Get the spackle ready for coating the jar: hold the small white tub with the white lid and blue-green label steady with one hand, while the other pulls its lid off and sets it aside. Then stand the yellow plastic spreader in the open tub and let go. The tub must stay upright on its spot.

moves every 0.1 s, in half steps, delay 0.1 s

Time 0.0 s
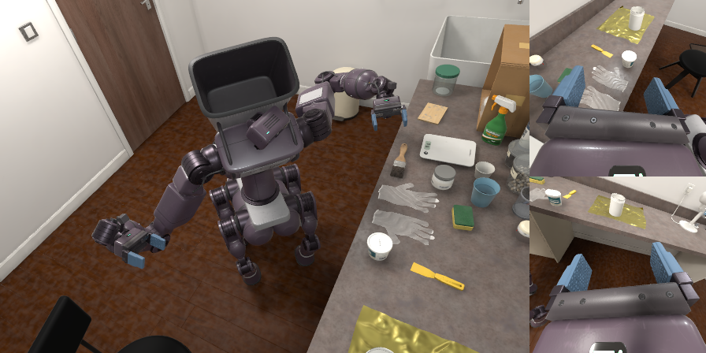C546 R381734406589517457467458415094e346801470 L588723514495528404401514510094e545742626

hold
R508502499500498500500 L503502496500502500500
R522508499502496500500 L507506491502504500500
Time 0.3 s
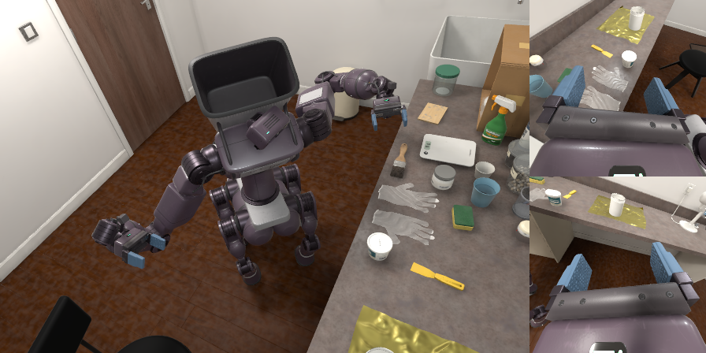C546 R382734406589517458467458415094e347801470 L588723514494528404401514510094e546742626

R549516497504490501500 L517516478504510501500
R575526497508486501500 L526524465506514501500
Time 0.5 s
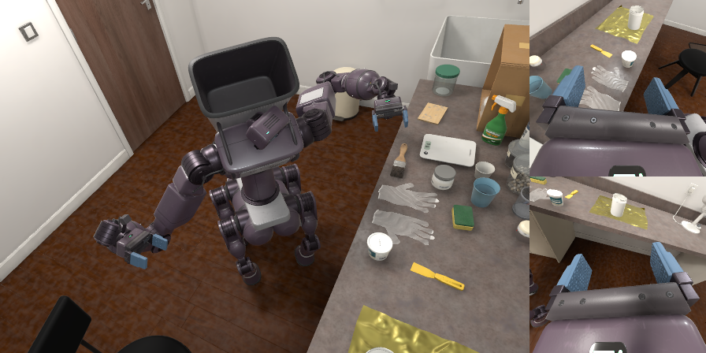C546 R386736406590517460470459414094e348802470 L590725513492529405402514513094e549742625

R598534497510482502500 L530532450508520501500
R606536498510480502500e530516478 L527538441510522502500
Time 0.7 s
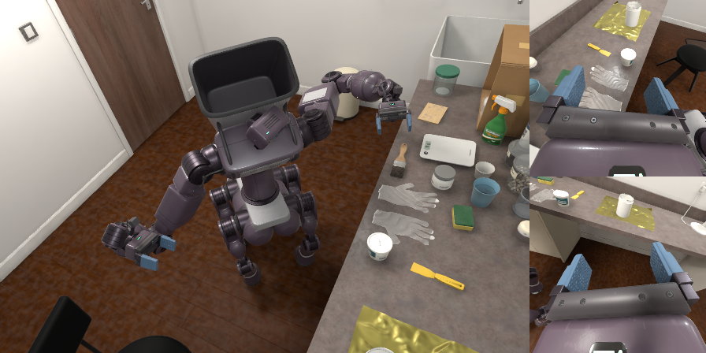C546 R395739405592519466475462411094e350803469 L593728508485532406403513519094e557741622

R608536498510478502500e535516473 L518542434510524502500
R607536500510478502500e535514473 L504544432510524502500
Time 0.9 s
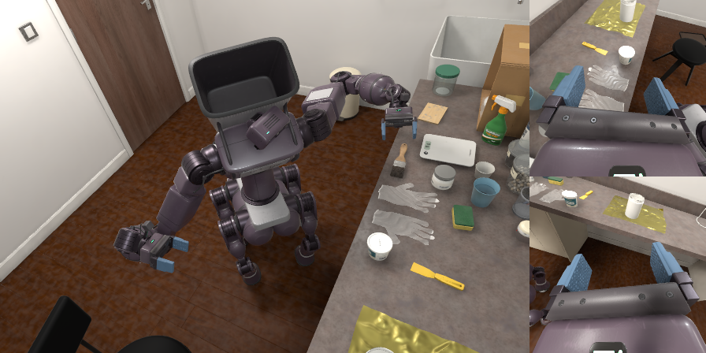C546 R406743405594521474482465408094e353805466 L595732501477535409405511528094e567740618

R609536503510480503500e535512473 L490544432510522502500
R609536503508480503500 L478546434510522500500
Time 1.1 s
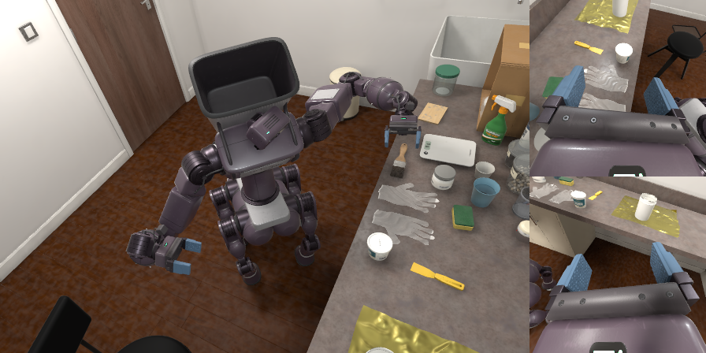C546 R417746406596522481489468406094e356806463 L594736494470538412407510536094e575739613

R607536502508480503500 L470548433510522500500
R607538502510480503500 L466546432510522500500
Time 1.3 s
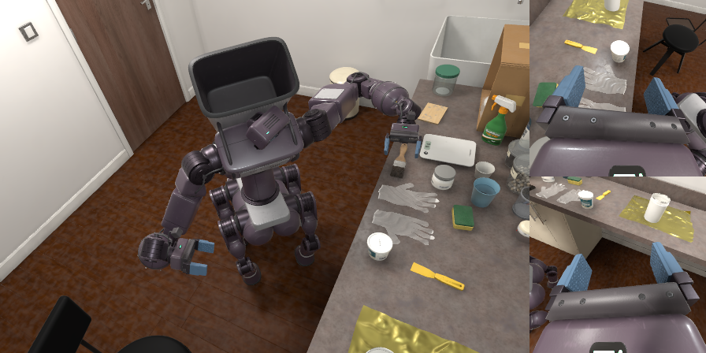C546 R428750406596524489496471404094e360807460 L591741488463541416410508544094e582738608

R607536504509482505500 L468544432508520499500e566478439
R609536505507482505500e552510463 L470544433508520499500
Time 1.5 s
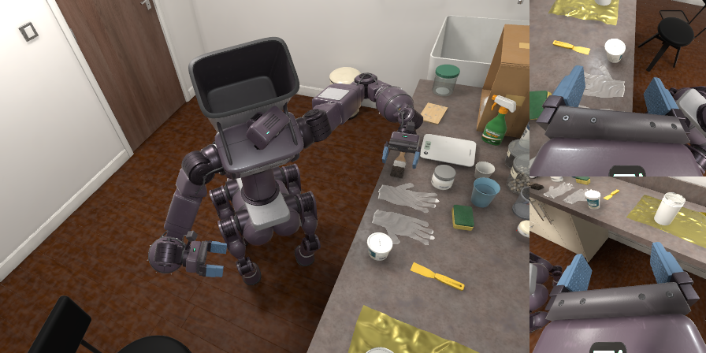C546 R438754406597526496503474404094e364808457 L588745481457543421414507550094e589736602

R606534506508482503500e558510462 L474546431508520499500
R608536506508482503500e560510463 L476546430510522498500
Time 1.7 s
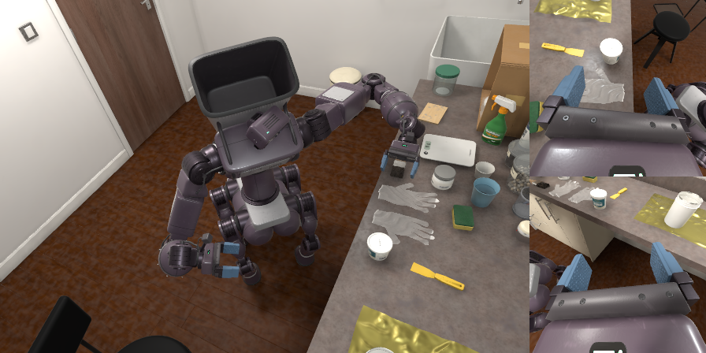C546 R449757407596527503509476403094e370809453 L585750474452546425418506557094e595734595

R606536506507482505500e560506465 L479544428509520497500
R608534508507482505500e564504465 L477542428509520497500
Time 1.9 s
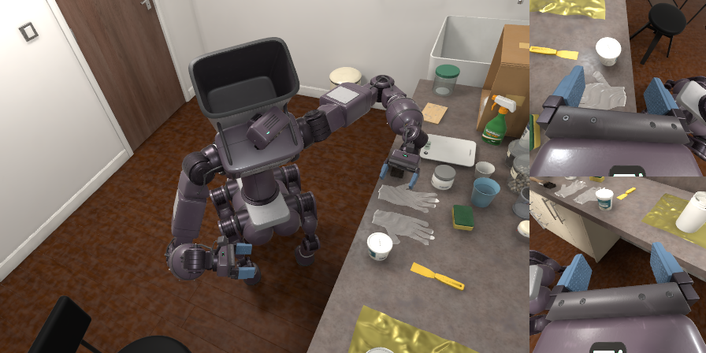C546 R460761408595529509516479404094e376810450 L583755466447549431422504563094e602732586

R608534508507482505500e568504468 L476542430509520497500
R608536508507482505500e569502470 L474540429509520497500
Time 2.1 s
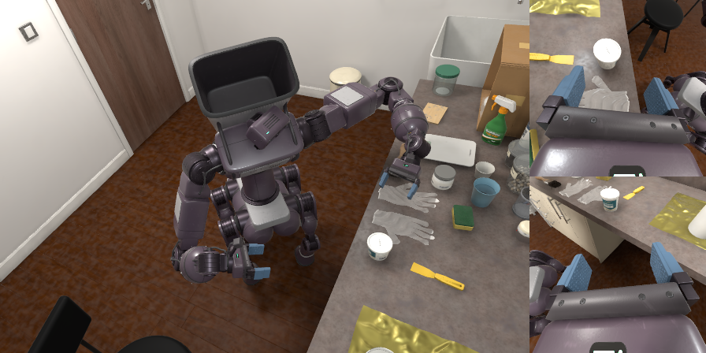C546 R471764409594530516522482404094e383810447 L581759459442551436427503568094e607730576

R606536510507484507500e571502470 L474540429507518497500
R606534510505484507500e573500473 L474540429507516497500
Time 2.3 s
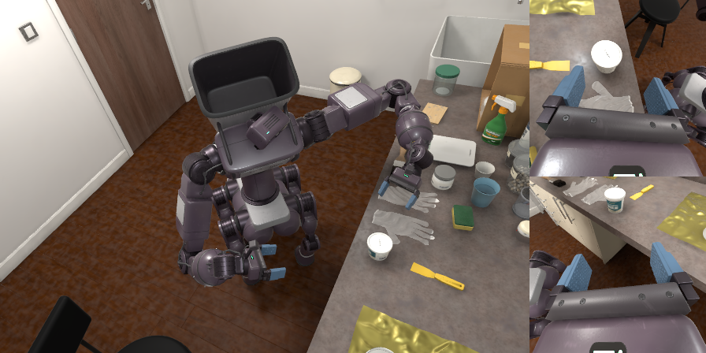C546 R481768410592531523528485405094e390810444 L578763452439553441432502573094e611727566

R608534510505484507500e577498475 L474538433507516497500
R608534510505484505500e578494478 L475532439505514497500
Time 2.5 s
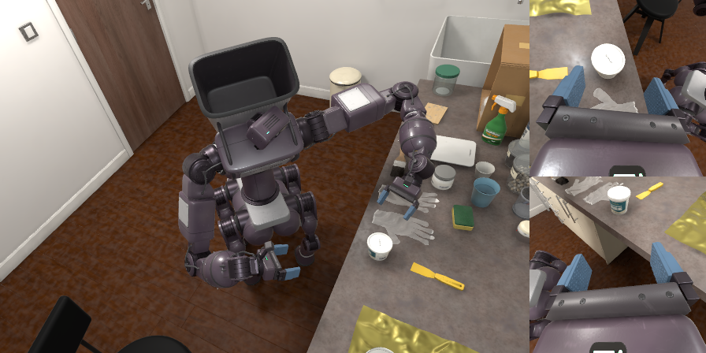C546 R492771411590533528534487407094e398810441 L575767445436555446436501577094e614723555

R607534514505484505500e578492482 L481524455505512497500
R605534512505484507500e579490484 L488518470
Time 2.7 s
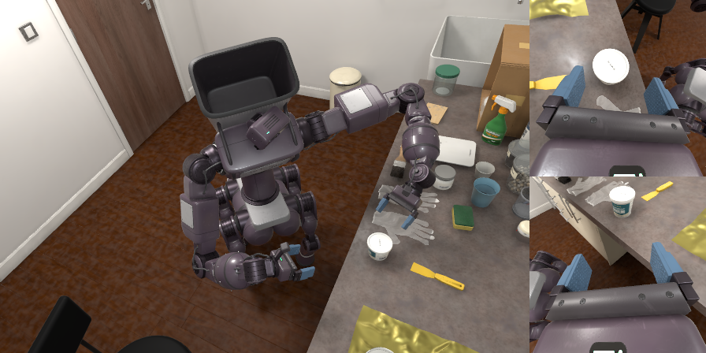C546 R503775413588534534540490409094e405809439 L573769440434557450440500580094e615719546

R607534512505486507500 L495510483502504498500
R607534514505486507500
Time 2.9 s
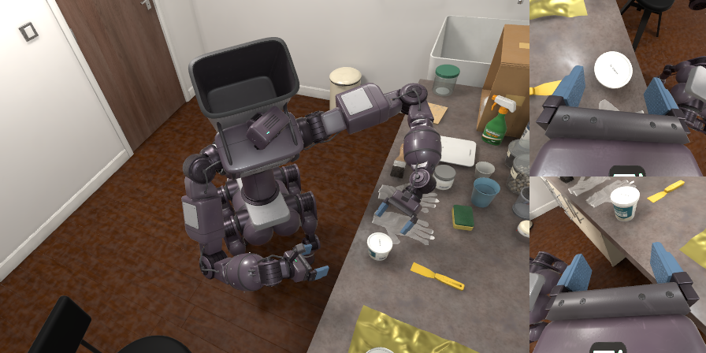C546 R513778414585535539545492411094e414808438 L573771438434557452441500581094e615717542

R607534514505486507500
R607534514503486507500
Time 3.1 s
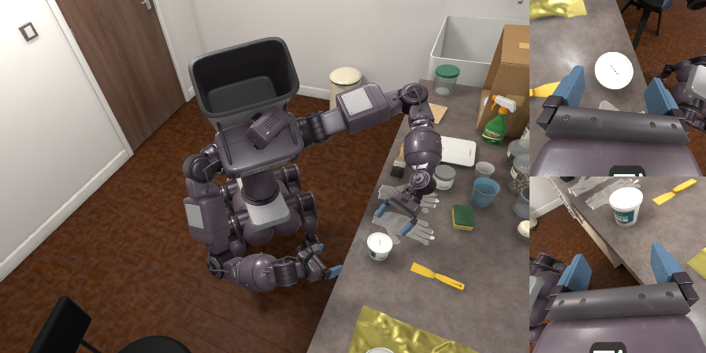C546 R524781416582536544549495413094e422806436 L572771438434558452441500581094e615717542

R605532514503486507500e588472493
R601532513503486507500e587470497
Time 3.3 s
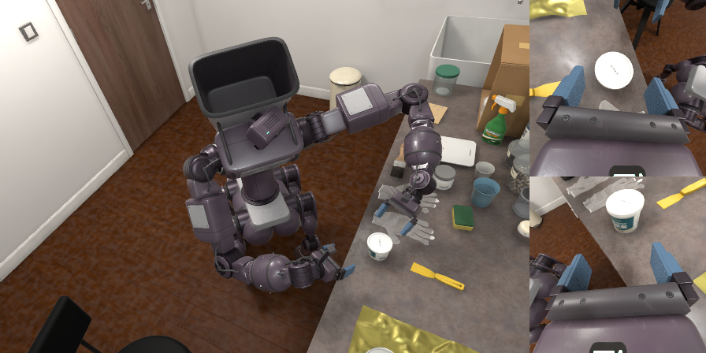C546 R534785418579538549554497416094e430803436 L572771438434558452441500581094e615717542

R583526511503488505500
R557518509501492504500
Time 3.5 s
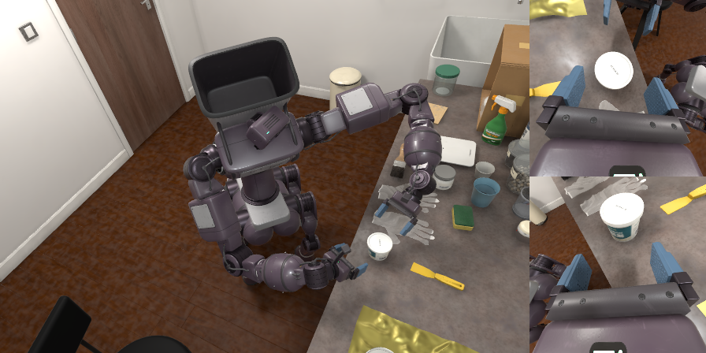C546 R543787419575538553558499419094e438800435 L573771438434558452441500581094e615717542

R530510503
R512504500
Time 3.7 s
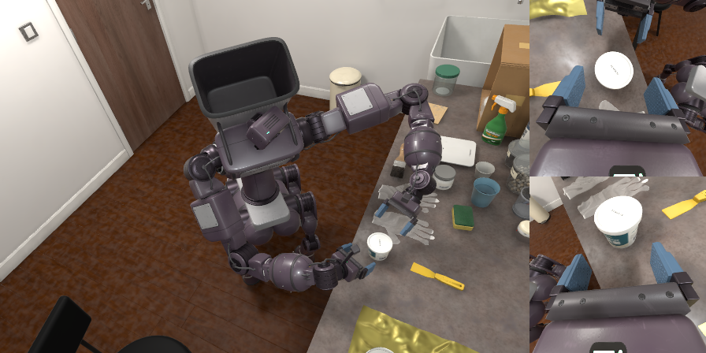C546 R547788420574539555559500420094e441798435 L573771438434558452441500581094e615717542

hold
R500500500
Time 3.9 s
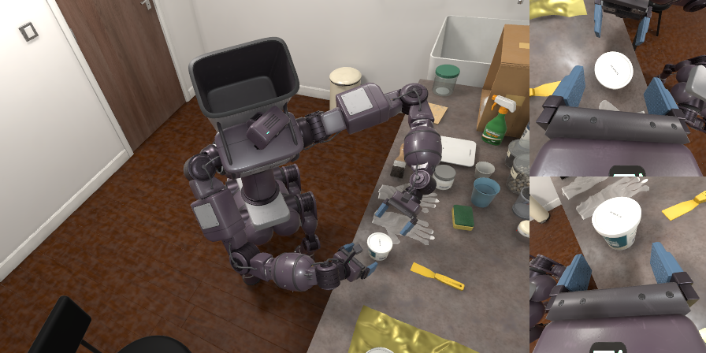C546 R547789420574539554559500419094e442798435 L573771438434558452441500581094e615717542

R500500500
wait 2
R506506503 L498502498
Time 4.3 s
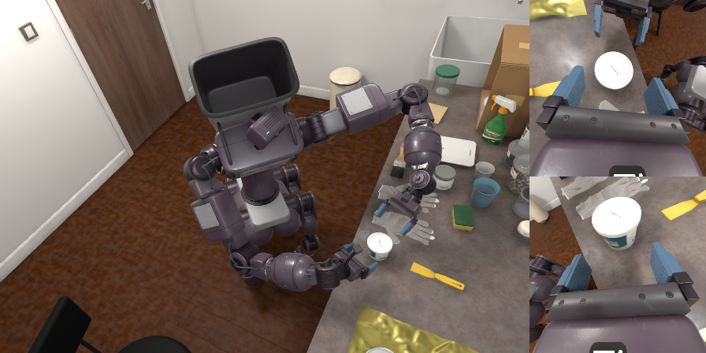C546 R547789420574539554559500419094e442798435 L573771438434558452441500581094e615717542

R513514506 L496504497
R526528516502500500500 L491508493
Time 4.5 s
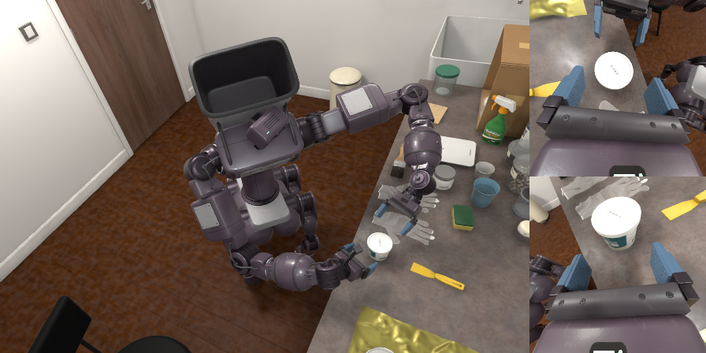C546 R549790420574539554559500419094e442798436 L572771437434558452441500581094e615716541

R539538524 L487514490
R550538532 L484520485498500500500
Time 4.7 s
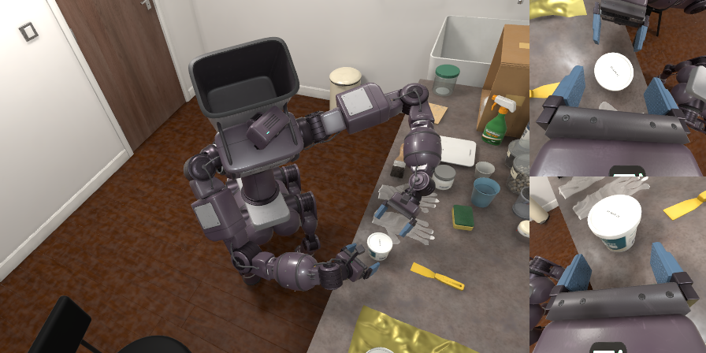C546 R552794422574539555559501419094e444799437 L571772436434558452441500581094e615715539

R550528532 L482522485
R546516531 L480522485
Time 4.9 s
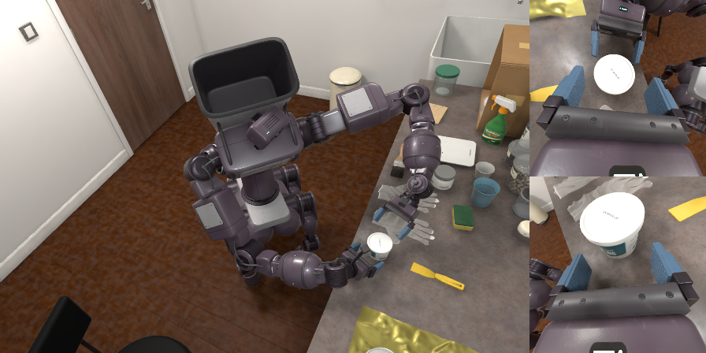C546 R557797426574539555559501419094e448798439 L569775435434557451441500581094e614713536

R536510528500500500460 L482520485
R529504521500500500460 L488516488
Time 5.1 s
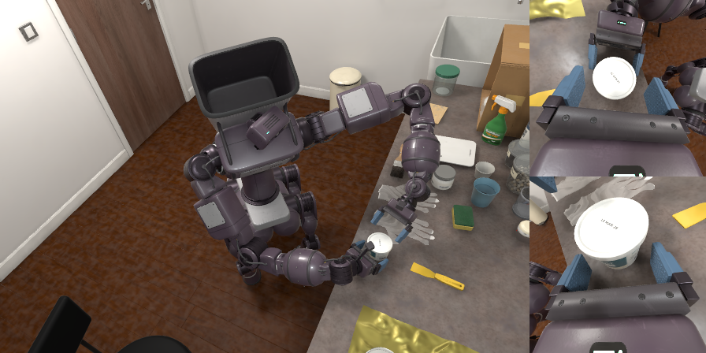C546 R561798429574539555559501419094e451798441 L567777433434557452441500581094e614710532

R518502513500500500460 L491512491
R511500508
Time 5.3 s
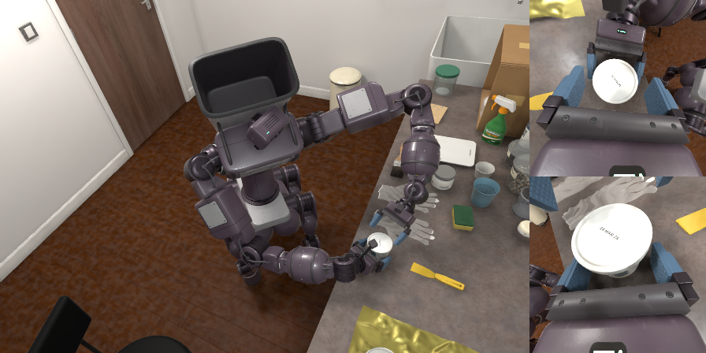C546 R563798430574539555559500419081e452797441 L566778432434557451441501581094e613709529

R504500503500500500460e505502509
R500500500500500500490
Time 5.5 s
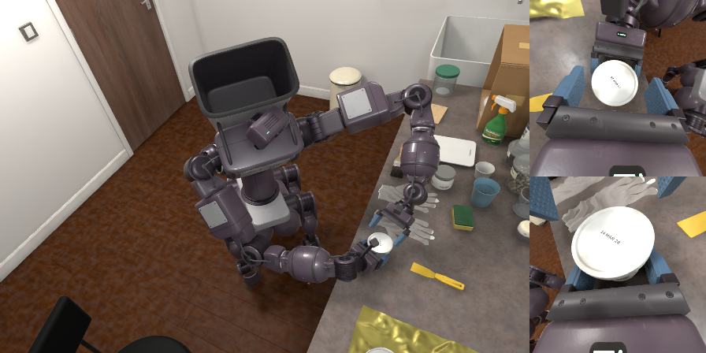C546 R564798430574539555559500419075e453797442 L566778432434557451441500581094e613708528

R500500500500500500490
R500500500500502500490
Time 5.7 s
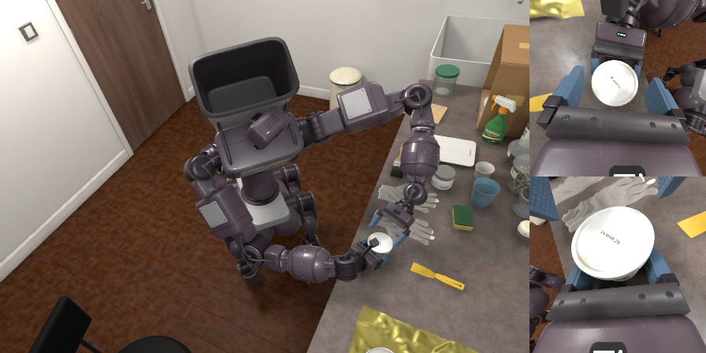C546 R564798430574539555559500420075e453797442 L566778432434557451441500581094e613708528

hold
hold
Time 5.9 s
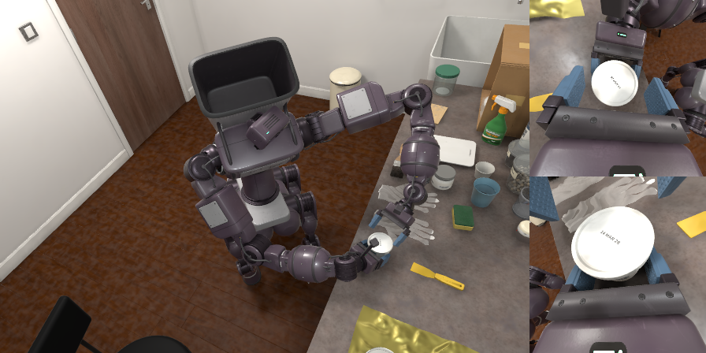C546 R564798430575539554559500419075e453798443 L566778432434557451441500581094e613708528

hold
L495508495
L489518492500500502500
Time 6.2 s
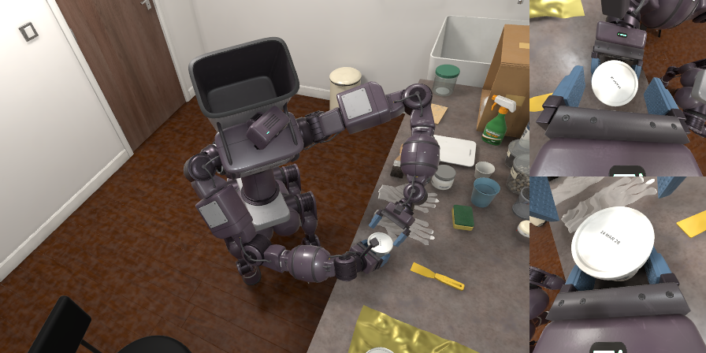C546 R564798430575539554559500419075e453798443 L566778432434557451441500581094e613708528

L486526488
L485526490502500500460
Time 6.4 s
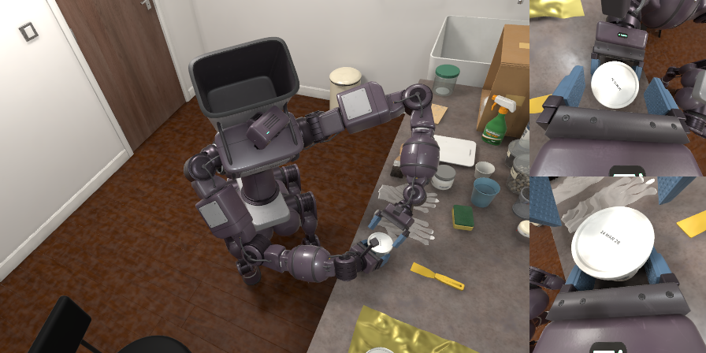C546 R564798430575539554559500419075e453798443 L565780431433557451441500581094e612707524

L489520492500500500460
L495512495500500500460
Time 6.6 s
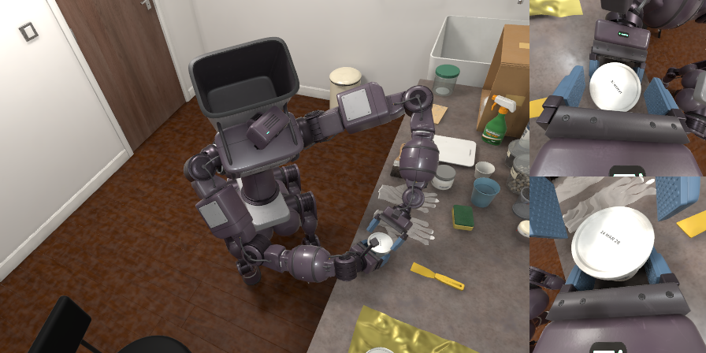C546 R564798430575539554559500419075e453798443 L563783430433557452441499581094e611706520

hold
hold
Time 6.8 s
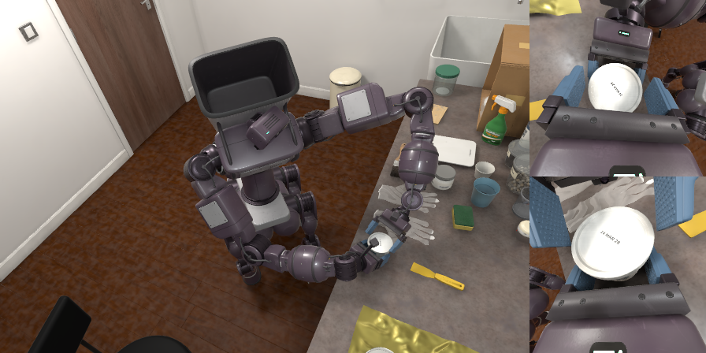C546 R564798430575539554559500419075e453797443 L563784430433557452441500581092e611706520

L500500500500500500460
L500500500500500500490
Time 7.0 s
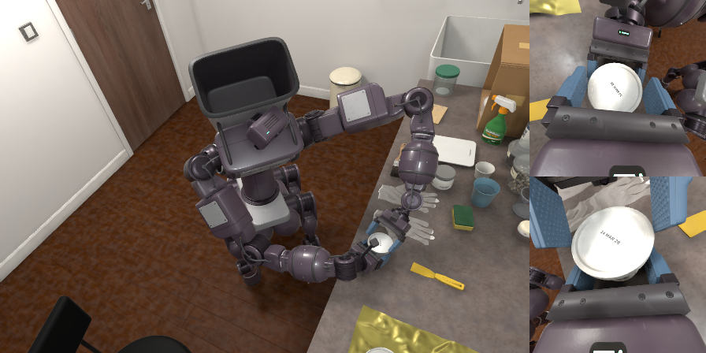C546 R564798430575539554559501419075e453797443 L563784430433557452441499581088e611706520

L500500500500500500490
L500500498500500500490
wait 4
R500504500 L500494500
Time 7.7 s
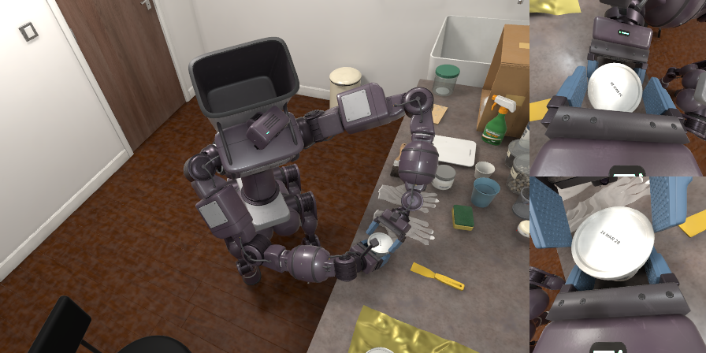C546 R564798430575539554558501419075e453797443 L563784430433557452441499581088e611706519

R500506500 L500488500
L500480500
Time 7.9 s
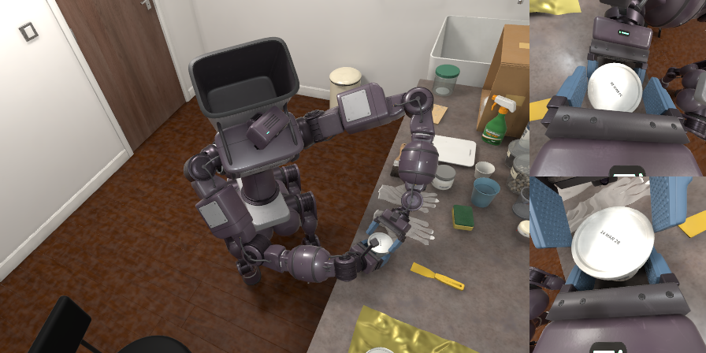C546 R564798430575538554559501419075e453797443 L563783430433557452441500581088e611706520

L500474500
R500504500 L504470501
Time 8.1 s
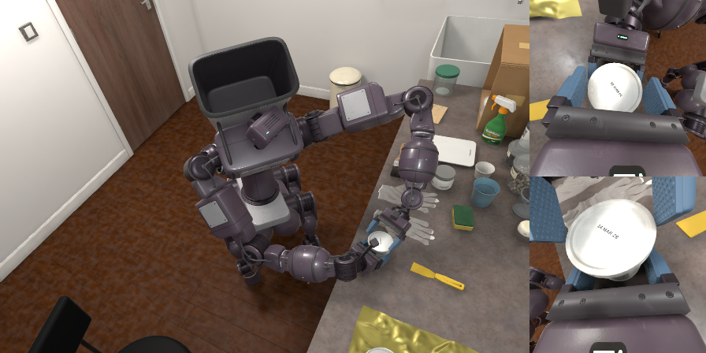C546 R564798430575538554559500419075e453797443 L563781430433557452441500581088e611705522

R500500500 L506468503
L504478503
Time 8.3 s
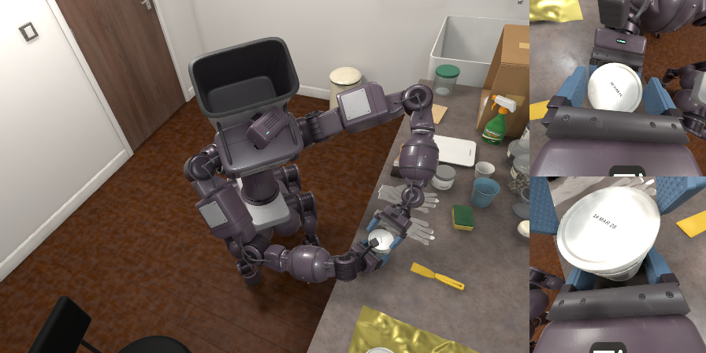C546 R564798430575538554559500419075e453797443 L563777430433557452441500581088e612706525

L502490502
L500498500
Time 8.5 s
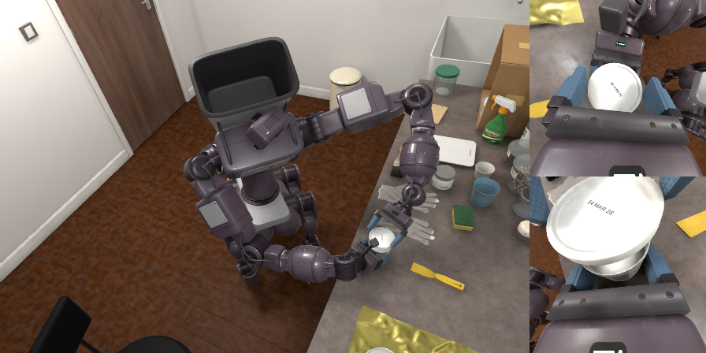C546 R564798430575538554559500419075e453798443 L563776430433557452441499581088e612706526

hold
hold
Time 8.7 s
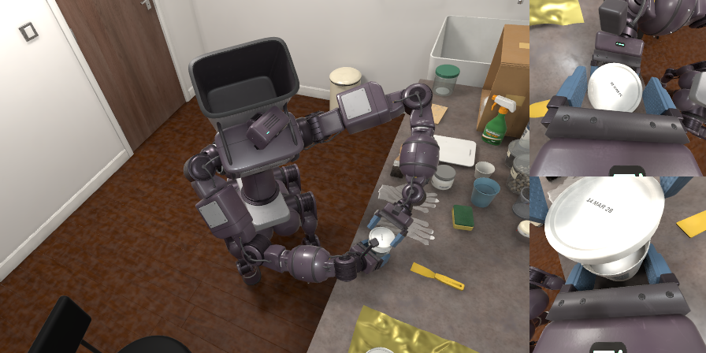C546 R564798430575539554559500419075e453797443 L564776430433557452441500581088e612706526

L510502489500494500500
L524502475500486500500
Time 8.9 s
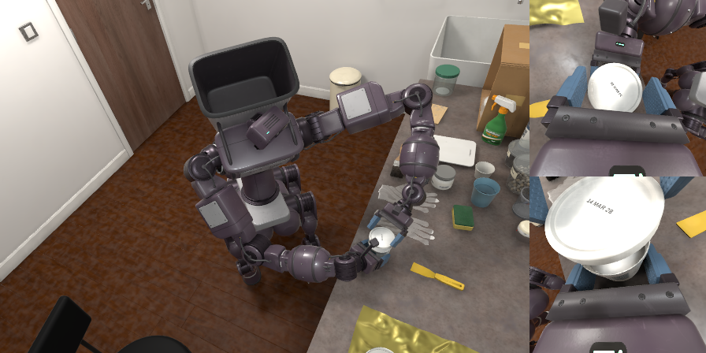C546 R564798430575539554559500419075e453797443 L564776430434557451440500580088e612706525

L546506452500476498500
L563508435500468498500
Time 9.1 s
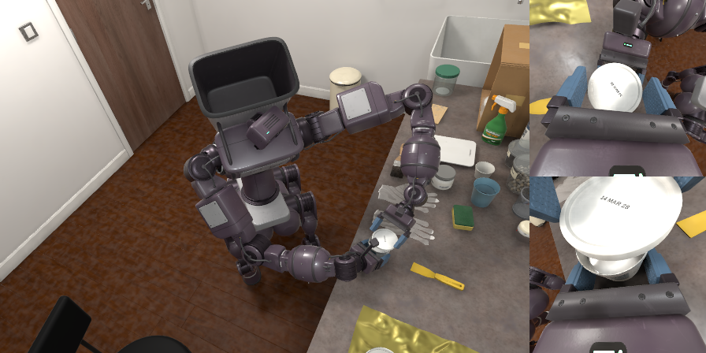C546 R564798430575539554559500419075e453797443 L568777426438557446434500576088e612705523

L571512422500462498500
L570516416500460498500
